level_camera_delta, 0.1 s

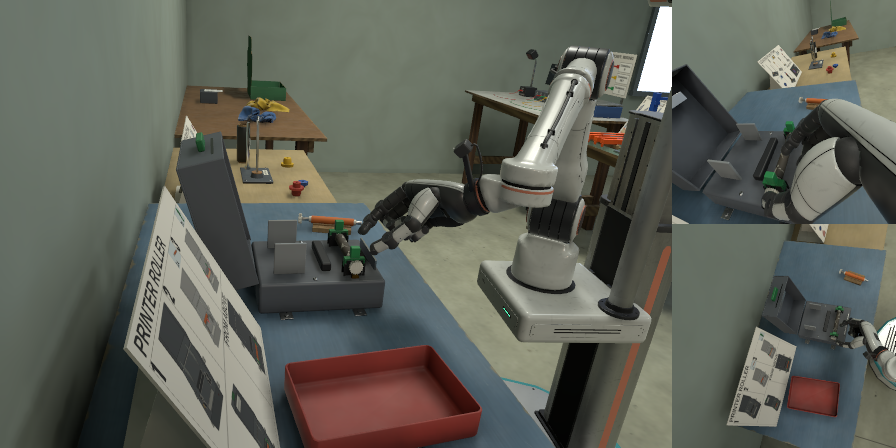R 99 385 932, -74 65 -16, -21 0 98, 40, tips 22 24 177, 22 108 178, 9 62 105, -14 57 94, -30 55 85. Camera 527, 3 37 93, 100 -7 0

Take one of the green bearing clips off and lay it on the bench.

R486517498500500500486t500511500i500489500m500500499r500500500l500500500
